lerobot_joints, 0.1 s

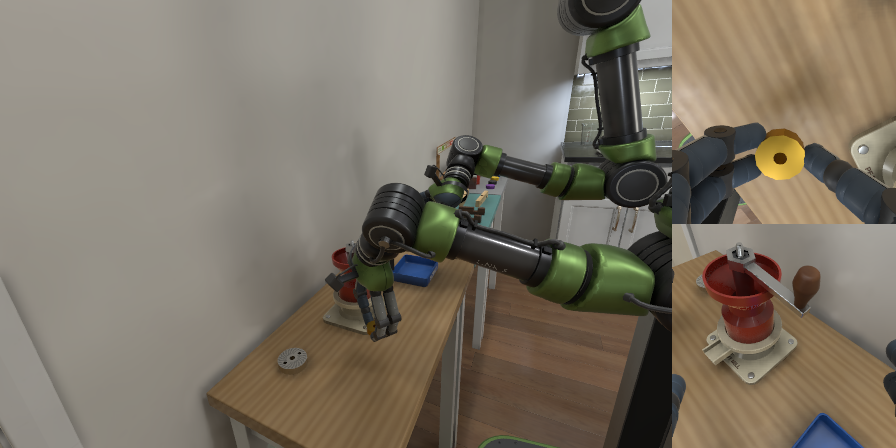R joints 2 -23 129 57 -91 37, 426 -76 177, 70 42 -57, 59 -80 13, 126, tips 0 -75 146, 12 74 147, -12 74 147. L joints 3 -9 117 29 -80 134, 449 186 84, 0 0 -100, 70 -71 0, 23, tips 0 20 145, 12 -20 146, -12 -21 146. Torso joints 731. Camera 314 666 462, 35 -87 -34, -94 -34 -8
{"right_j1.pos": 1.6, "right_j2.pos": -22.5, "right_j3.pos": 129.3, "right_j4.pos": 57.3, "right_j5.pos": -91.0, "right_j6.pos": 37.4, "right_grip.pos": 100, "right_thumb_x.pos": 0.0, "right_thumb_y.pos": -74.9, "right_thumb_z.pos": 145.6, "right_index_x.pos": 11.5, "right_index_y.pos": 73.6, "right_index_z.pos": 146.7, "right_middle_x.pos": -11.5, "right_middle_y.pos": 73.6, "right_middle_z.pos": 146.7, "left_j1.pos": 2.8, "left_j2.pos": -8.6, "left_j3.pos": 116.7, "left_j4.pos": 29.1, "left_j5.pos": -80.1, "left_j6.pos": 134.3, "left_grip.pos": 18, "left_thumb_x.pos": 0.0, "left_thumb_y.pos": 19.8, "left_thumb_z.pos": 144.7, "left_index_x.pos": 11.5, "left_index_y.pos": -20.1, "left_index_z.pos": 146.2, "left_middle_x.pos": -11.5, "left_middle_y.pos": -20.6, "left_middle_z.pos": 146.0, "t1.pos": 731.1}

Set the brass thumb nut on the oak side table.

{"right_j1.pos": 1.6, "right_j2.pos": -22.5, "right_j3.pos": 129.3, "right_j4.pos": 57.3, "right_j5.pos": -91.0, "right_j6.pos": 37.4, "right_grip.pos": 100, "right_thumb_x.pos": 0.0, "right_thumb_y.pos": -74.8, "right_thumb_z.pos": 145.6, "right_index_x.pos": 11.5, "right_index_y.pos": 73.6, "right_index_z.pos": 146.8, "right_middle_x.pos": -11.5, "right_middle_y.pos": 73.6, "right_middle_z.pos": 146.8, "left_j1.pos": 3.6, "left_j2.pos": -10.0, "left_j3.pos": 110.2, "left_j4.pos": 30.6, "left_j5.pos": -73.8, "left_j6.pos": 129.0, "left_grip.pos": 7, "left_thumb_x.pos": 0.0, "left_thumb_y.pos": 5.8, "left_thumb_z.pos": 139.7, "left_index_x.pos": 11.5, "left_index_y.pos": -8.3, "left_index_z.pos": 142.5, "left_middle_x.pos": -11.5, "left_middle_y.pos": -9.8, "left_middle_z.pos": 142.2, "t1.pos": 731.2}
